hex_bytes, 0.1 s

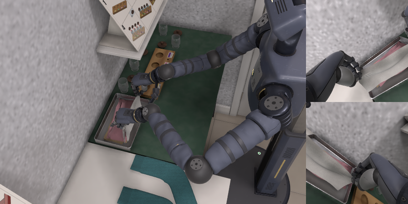R -140 1245 1028, -23 97 6, -95 -24 22, 0, tips 15 33 123, 21 46 124, 4 44 124, -13 47 122, -28 49 109. L -188 1208 827, -22 97 8, 91 24 -35, 0, tips 17 -41 122, 21 -57 123, 4 -47 126, -12 -47 121, -27 -89 109. Base. Camera 1372, -4 79 61, 100 5 0

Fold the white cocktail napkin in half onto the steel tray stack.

800800800800800800FF680080080080080080080080080080080080080080080080680584E800800800FFF800800800800800800800800800800800800800800800800800800
